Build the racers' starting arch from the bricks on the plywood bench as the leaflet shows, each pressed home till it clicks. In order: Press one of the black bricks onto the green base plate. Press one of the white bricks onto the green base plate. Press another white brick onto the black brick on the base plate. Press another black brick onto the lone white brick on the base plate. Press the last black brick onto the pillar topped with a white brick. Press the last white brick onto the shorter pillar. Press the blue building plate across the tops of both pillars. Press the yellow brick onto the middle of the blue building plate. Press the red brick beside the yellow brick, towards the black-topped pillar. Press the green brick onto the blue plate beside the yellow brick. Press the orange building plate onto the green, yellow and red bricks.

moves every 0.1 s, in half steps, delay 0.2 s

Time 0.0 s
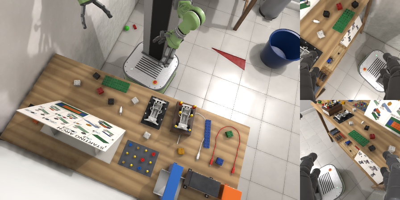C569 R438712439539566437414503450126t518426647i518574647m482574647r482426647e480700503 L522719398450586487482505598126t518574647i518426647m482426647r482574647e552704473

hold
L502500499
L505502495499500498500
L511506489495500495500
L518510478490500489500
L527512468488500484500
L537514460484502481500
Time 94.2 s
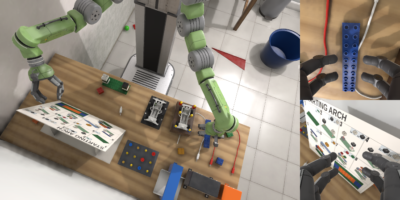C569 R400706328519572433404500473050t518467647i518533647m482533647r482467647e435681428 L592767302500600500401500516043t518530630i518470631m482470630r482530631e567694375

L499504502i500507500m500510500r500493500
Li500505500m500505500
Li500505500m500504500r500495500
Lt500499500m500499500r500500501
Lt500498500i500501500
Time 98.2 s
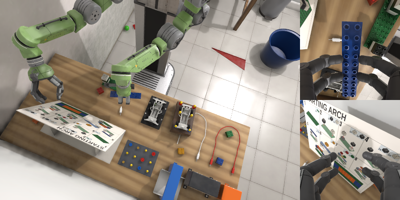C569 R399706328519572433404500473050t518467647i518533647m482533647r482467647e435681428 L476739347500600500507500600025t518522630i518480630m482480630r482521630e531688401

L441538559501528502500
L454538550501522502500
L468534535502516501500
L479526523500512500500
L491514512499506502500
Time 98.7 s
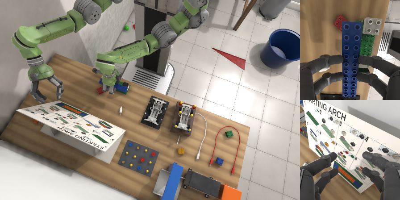C569 R399706328519572433404500473050t518467647i518533647m482533647r482467647e435681428 L459748363501600500533500594025t518522630i518480630m482480630r482521630e524690404

hold
hold
hold
hold
hold
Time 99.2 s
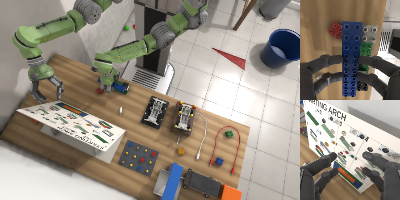C569 R399706328519572433404500473050t518467647i518533647m482533647r482467647e435681428 L457751365500600500537500593025t518522630i518480630m482480630r482521630e523692404

L504500501
L506500502
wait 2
L502498501
hold
L506500508
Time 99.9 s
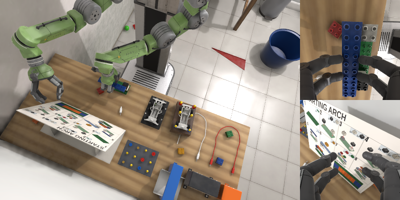C569 R399706328519572433404500473050t518467647i518533647m482533647r482467647e435681428 L457751365500600500537500593025t518522630i518480630m482480630r482521630e524692405

L511500522
L516500533501500498500
L517502536
L515504529
L507504512
L503506503
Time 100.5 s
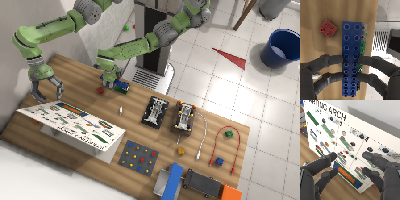C569 R399706328519572433404500473050t518467647i518533647m482533647r482467647e435681428 L460751370501600500537500593025t518522630i518480630m482480630r482521630e527692408

L502506501
L500504500
hold
L501500502
L503500505i500508497m500508496
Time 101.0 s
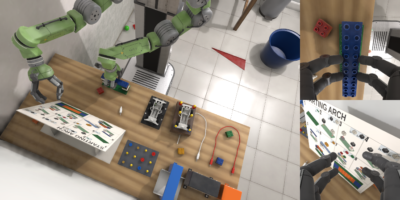C569 R399706328519572433404500473050t518467647i518533647m482533647r482467647e435681428 L460753372501600500537499593025t518522630i518480630m482480630r482521630e528693409

L505500505
L506500500
L505502497t500498499i500504499m500504498r500495498
L502502499t500499500i500501500m500501500r500499500
L499502502t500501500i500499500m500499500r500501500
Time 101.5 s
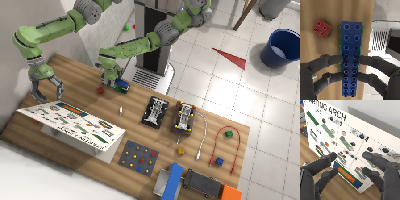C569 R399706328519572433404500473050t518467647i518533647m482533647r482467647e435681428 L461753372501600500537499593025t518522630i518480630m482480630r482521630e528693409

Lt500502500i500498500m500498500r500502500
Lt500503500i500497500m500497500r500503500
L502502501t500504500i500496500m500496500r500504500
Lt500505500i500492500m500493500r500507500
Li500494500r500505500
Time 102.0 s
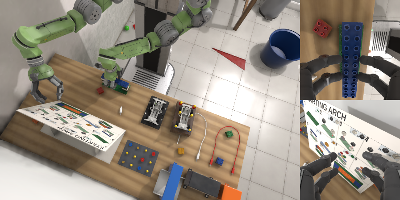C569 R399706328519572433404500473050t518467647i518533647m482533647r482467647e435681428 L461753372501600500537499593030t518524630i518478630m482478630r482523630e528693409

Lr500503500
hold
L502490501t500490501i500506500m500506500r500494500
L504474501499500502500t500486501i500512500m500512500r500488500
L497472505i500512500r500488500
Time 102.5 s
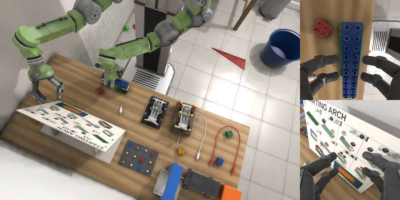C569 R399706328519572433404500473050t518467647i518533647m482533647r482467647e435681428 L461753372501600500537499593041t518528630i518472630m482472630r482529631e528693409

L483486510t500501500i500501500m500501500r500498500
L476498512t500501497i500506496m500506496r500494496
L472502511t500505500i500502500m500502500r500498500
L472502513t500498501i500504501m500504501r500496501
L472500513t500496501i500502502m500502502r500498502
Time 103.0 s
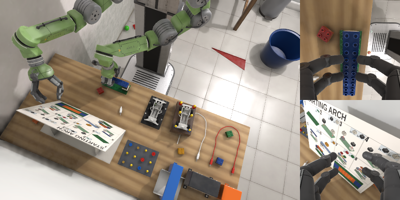C569 R399706328519572433404500473050t518467647i518533647m482533647r482467647e435681428 L457750374501600500537500593019t518519629i518483629m482483629r482517629e526691408

L474500514t500498500i500501500m500501500r500499500
L474500514t500492495i500513493m500512493r500488493
L480504511t500499500i500501500m500501500r500499500
L493508504t500497499i500505498m500505499r500495498
L499514502t500502502i500494503m500495503r500505503
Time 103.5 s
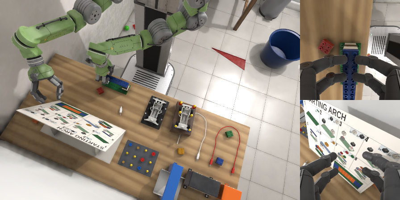C569 R399706328519572433404500473050t518467647i518533647m482533647r482467647e435681428 L449750377501600500537500593007t518513628i518490628m482490627r482510628e520690408

L502520501m500496502r500504502
L504528501t500501502
L506536502500502500500t500501502i500496502m500495503r500505503
L506538502t500501503i500496503m500494504r500505504
L506538502t500502504m500494505r500506505
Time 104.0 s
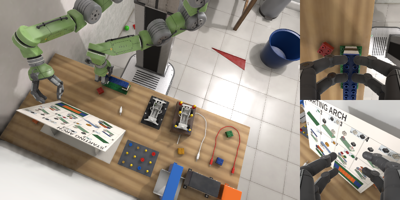C569 R400706328519572433404500472050t518467647i518533647m482533647r482467647e435681428 L447753377499600500537501593009t518513628i518488629m482489627r482511627e519691407

Li500496504m500493506r500506506
Lt500503505i500495504r500507507
Lt500503506i500495505m500492508r500508508
L506526502t500506506i500491505m500488508r500512508
L506504502t500507506i500490505m500486508r500513508
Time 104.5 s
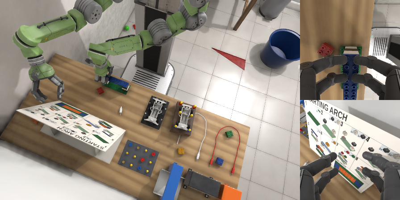C569 R400706329519572433404500473050t518467647i518533647m482533647r482467647e435681427 L447753377499600499538501593009t518513628i518487629m482489627r482511627e519691407

L506490502t500508505m500486506r500514507
L506484502i500497500r500511505
L517484498i500503498m500502498
L537488491t500498497m500507496r500497497
L558496482t500495496i500504498r500492495e540512504
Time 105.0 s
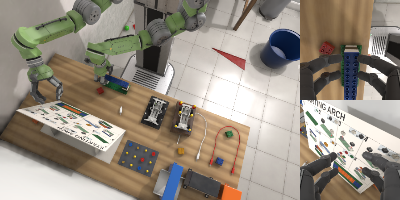C569 R399707328519572433404500473050t518467647i518533647m482533647r482467647e435681427 L448750377500600500538500593026t518521634i518479633m482475635r482524635e519690407

L571498475t500490494i500508495m500510494r500486492e548514507
L576500471t500499499i500503499m500503499r500495498e549510509
L577500469t500499500i500502500m500503500r500497500e547508510
L567502474t500500499i500505499m500505499r500495499
L552502483t500492495i500515492m500515492r500485492
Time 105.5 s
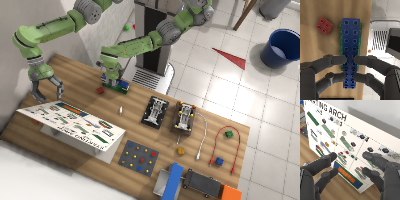C569 R400706328519572433404500472050t518467647i518533647m482533647r482467647e435681428 L465749371500600500537500593013t518515630i518486629m482485629r482515629e530692409

L534506490t500501500i500501500m500501500r500499500
L516514496t500502502i500495503m500495503r500505503
L502520499
L500524500r500504502
L501528502t500500501
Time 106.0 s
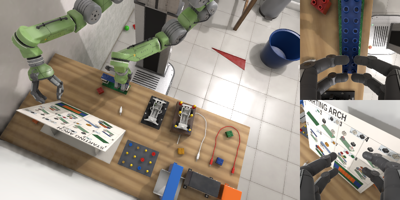C569 R400706328519572433404500473050t518467647i518533647m482533647r482467647e435681428 L474751367500600500537500593009t518514630i518489629m482488629r482512629e537694411

L503536503r500502502
L503540503i500498502m500497502
Lm500498502
Lt500498502i500502501m500502501r500499502
Lt500496500i500506499m500506499r500495499
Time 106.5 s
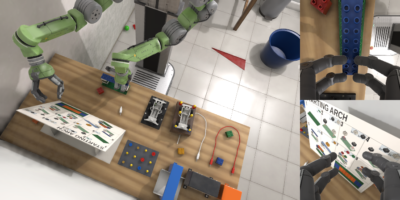C569 R400706329519572433404500472050t518467647i518533647m482533647r482467647e435681427 L474753367498600499538502593011t518514628i518487628m482487628r482513628e537695411

Lt500493498i500510496m500510496r500491497
L503524503t500495499i500508497m500508497r500492498
L504496507t500502503i500499502m500500502r500501503
L505478505t500508506i500491506m500492506r500508506
L503470505t500508505i500489505m500490505r500510505
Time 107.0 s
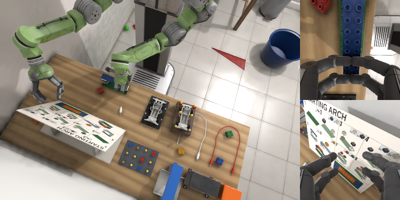C569 R399706328519572433404500473050t518467647i518533647m482533647r482467647e435681427 L474753366500600500538500593000t518508625i518494625m482493625r482507624e537695411

L503464503t500507502i500490503m500491503r500509503
L503460503t500509501i500488501m500489501r500511501e497488497
L501466502t500513502i500486501m500486501r500514501e497494497
L500482500t500514502i500485502m500485502r500515502e497498497
Le497500497
